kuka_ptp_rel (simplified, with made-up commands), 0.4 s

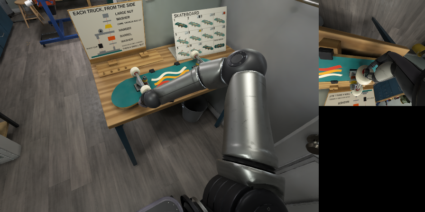R joints 117 39 34 108 39 38 143, 588 -185 104, 88 -39 -27, -2 53 -85, 3, tips 13 27 104, 13 48 105, 6 37 55, -8 34 50. Torso joints 790. Base. Head -25 52. Camera 119 -34 636, 56 -26 -79, -42 -91 0

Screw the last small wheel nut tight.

PTP_REL {A1 -5.97, A2 14.40, A3 5.19, A4 -5.46, A5 3.58, A6 -30.57, A7 4.40}
GRIP(0.0)
SET_index({index_x -0.7, index_y 1.0, index_z 0.4})
SET_middle({middle_x 0.1, middle_y 0.1, middle_z -2.3})
SET_ring({ring_x 0.0, ring_y 1.0, ring_z -1.6})
